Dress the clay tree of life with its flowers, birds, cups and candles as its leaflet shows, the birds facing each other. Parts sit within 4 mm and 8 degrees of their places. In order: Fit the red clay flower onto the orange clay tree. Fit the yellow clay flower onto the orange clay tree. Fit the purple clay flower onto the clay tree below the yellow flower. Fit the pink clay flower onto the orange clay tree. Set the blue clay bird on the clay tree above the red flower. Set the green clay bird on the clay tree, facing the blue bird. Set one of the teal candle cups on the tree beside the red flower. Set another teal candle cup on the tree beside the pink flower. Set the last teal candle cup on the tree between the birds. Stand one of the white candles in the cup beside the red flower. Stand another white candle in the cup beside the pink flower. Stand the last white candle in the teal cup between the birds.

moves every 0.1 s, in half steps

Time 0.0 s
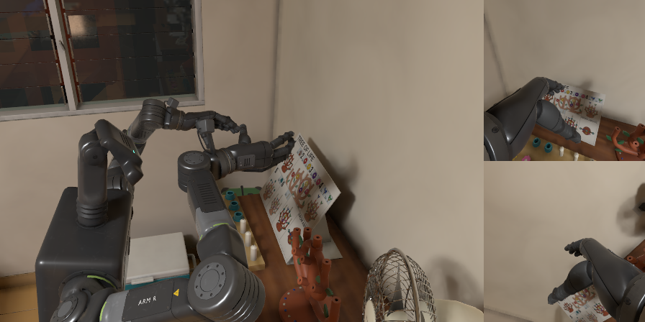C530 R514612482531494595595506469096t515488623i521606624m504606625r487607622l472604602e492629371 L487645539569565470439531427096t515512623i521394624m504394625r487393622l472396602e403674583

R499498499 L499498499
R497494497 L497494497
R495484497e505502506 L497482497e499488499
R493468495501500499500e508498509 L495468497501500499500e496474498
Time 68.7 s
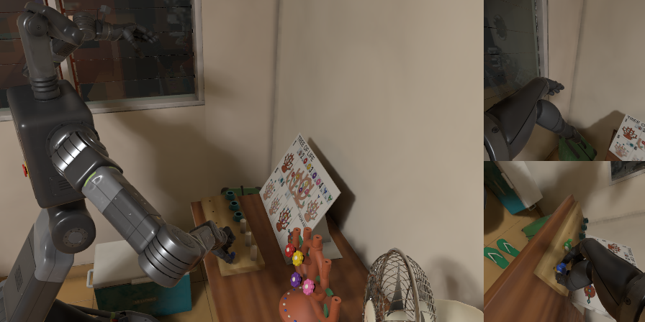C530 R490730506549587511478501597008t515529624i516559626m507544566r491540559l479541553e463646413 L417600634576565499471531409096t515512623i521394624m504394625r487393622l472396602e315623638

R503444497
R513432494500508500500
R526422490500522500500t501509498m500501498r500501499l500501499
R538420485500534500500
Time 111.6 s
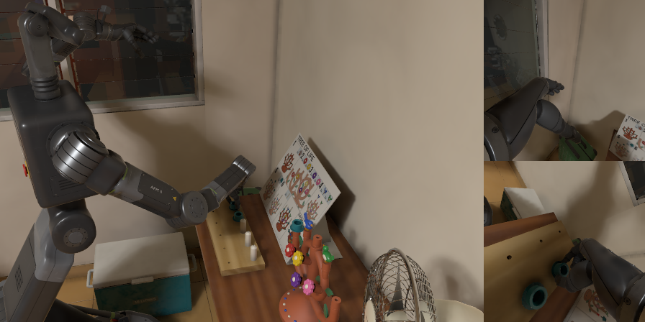C530 R493732579522598505442509581015t515524625i515565626m506543572r490541564l479539558e461678493 L417600635576565499471531409096t515512623i521394624m504394625r487393622l472396602e314622638

Rm500500497r500500497l501501497
Rt501509498m500500497
Rm500500497r500500497l500500498
R500488497m500500497r500500497l500500498
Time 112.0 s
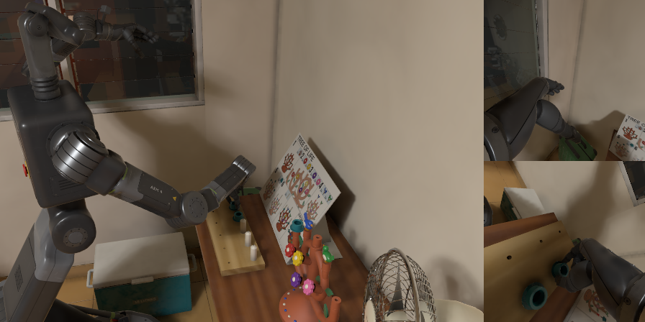C530 R493732579522598505442509581015t515524625i515565626m506543569r490541561l479540555e461678493 L417600635576565499471531409096t515512623i521394624m504394625r487393622l472396602e314622638

R500470497
R500452494i502489497m500500497r500501497l500501498
R501438489
R500430470500502500500
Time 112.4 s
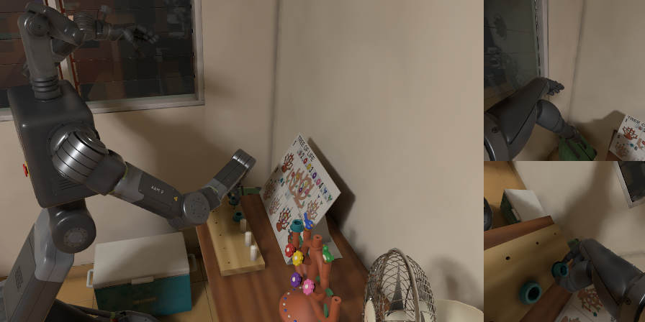C530 R493724578522597505442509581015t515524625i515565626m506544565r491541557l479541552e462677491 L417600635576565499471531409096t515512623i521394624m504394625r487393622l472396602e314622638

R498420446501506501500i501490497m500501498r499501499l500501499
R493418423500512500500
R490418410500518500500
R487422404500526500500t501509498m500501499r500501499
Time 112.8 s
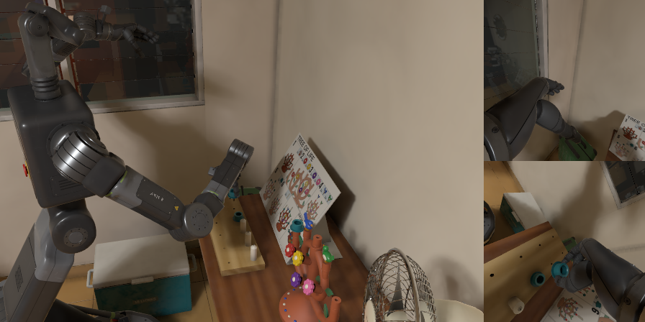C530 R493710568523597504446509584016t515524625i515565626m506544563r490542557l478542551e465678477 L417600635576565499471531409096t515512623i521394624m504394625r487393622l472396602e314622638

R487428404500530503500
R487430404499534501500
R489428400499536501500
R490430402499538501500e493498429
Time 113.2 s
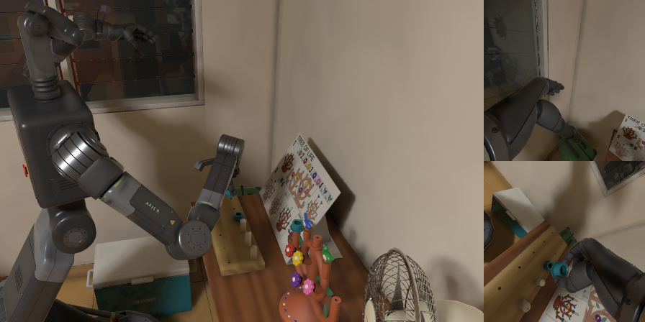C530 R490694546523597499468508594016t515524624i515564626m507545563r490543556l478542551e465679461 L417600635576565499471531409096t515512623i521394624m504394625r487393622l472396602e315623638

R492432400500540503500
R493438402499542501500
R496440402499544501500
R500442404499544501500
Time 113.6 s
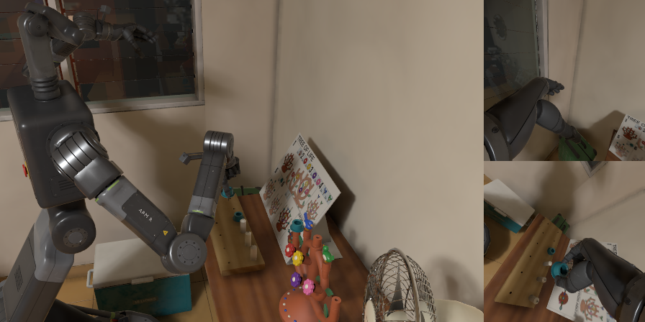C530 R489682527522597493495508600016t515524624i515564626m507545563r490543556l478542551e464677447 L417600634576565499471531409096t515512623i521394624m504394625r487393622l472396602e315623638

R503444404499542501500
R506448407499542501500e499458423
R507450408500542500500e497438406
R511452407500542500500e492428400
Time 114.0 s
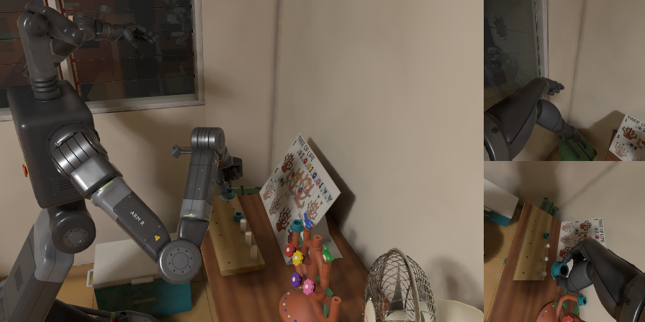C530 R489671508519597487524508597016t515524624i515564626m507545563r490543556l478542551e463669431 L417600634576565499471531409096t515512623i521394624m504394625r487393622l472396602e315623638

R513456409500542503500
R517458408500542503500e477438419
R521462406499542501500e468434419
R529464405497542500500
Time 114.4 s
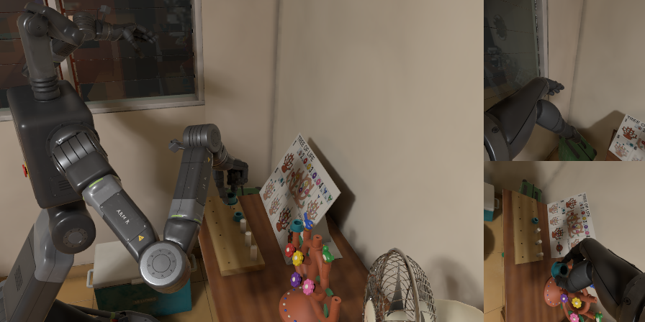C530 R492663489514598483551508586016t515524624i515564626m507545563r490543556l478542551e458656414 L417600634576565499471531410096t515512623i521394624m504394625r487393622l472396602e315623638

R533468404500542500500
R540474403500542500500
R547480405499542501500e468488470
R558486403499542501500e474488477 Le496496498
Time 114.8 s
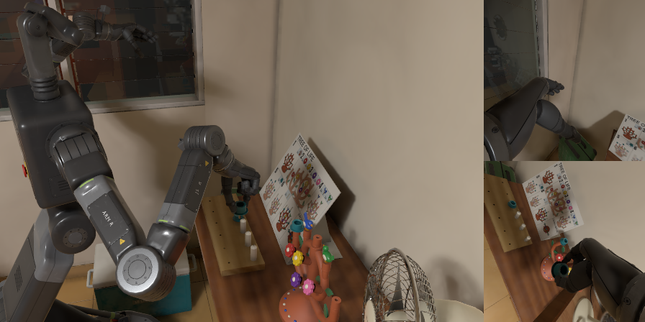C530 R499657470508598480573508568016t515524624i515564626m507545563r490543556l478542551e451653406 L417600634576565499471531410096t515512623i521394624m504394625r487393622l472396602e315623638

R568492402497542500500
R575504407497540500500
R582512412497540500500
R587522420500536500500
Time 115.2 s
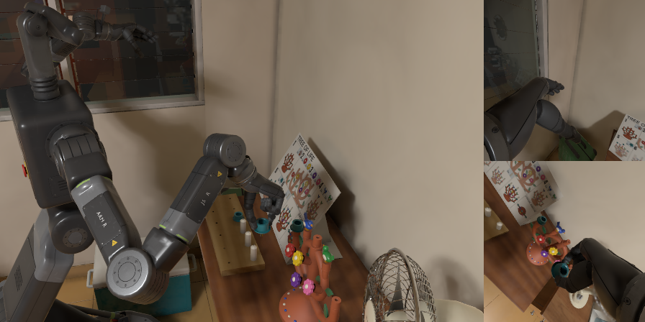C530 R514657451501598478589509545016t515524624i515564626m507545563r490543556l478542551e449651404 L417600634576565499471531410096t515512623i521394624m504394625r487393622l472396602e314623638

R592530426499534499500
R598538435499532499500
R600546441497528500500e526480509
R601554451499522499500e533492519
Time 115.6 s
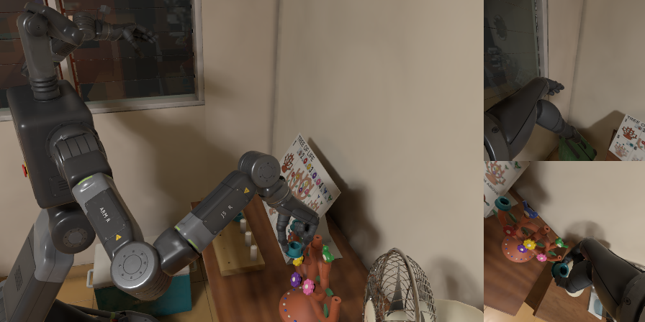C530 R530663439497598478596509526016t515524624i515564626m507545563r490543556l478542551e452648404 L417600634576565499471531410096t515512623i521394624m504394625r487393622l472396602e314622638

R599560461499514499500e538506531
R594566470
R582568478499502499500
R562562488
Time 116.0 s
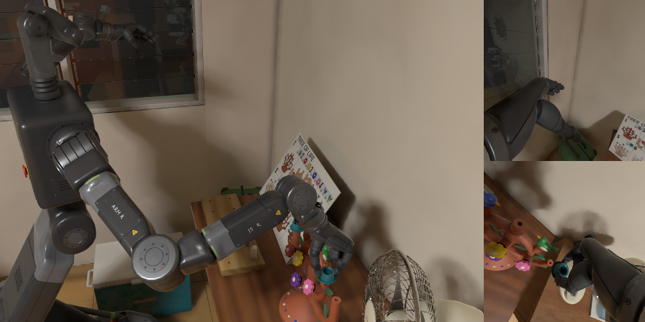C530 R548675431494598479598510517016t515524624i515564626m507545563r490543556l478542551e459650411 L417600634576565499471531410096t515512623i521394624m504394625r487393622l472396602e314622637

R539552495
R518534503
R507516505
hold
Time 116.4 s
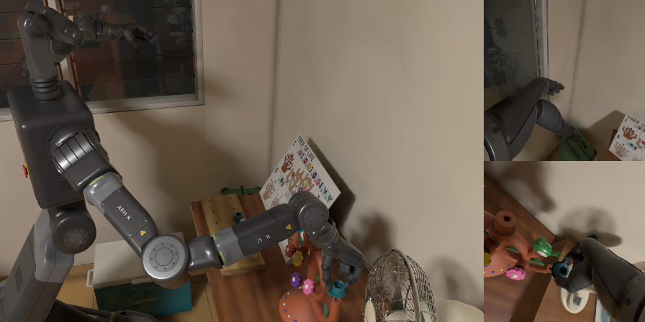C530 R555684430495597478598509517016t515524624i515564626m507545563r490543556l478542551e462653415 L417600634576565499471531410096t515512623i521394624m504394625r487393622l472396602e314622637

hold
hold
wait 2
R500500503
R500500506
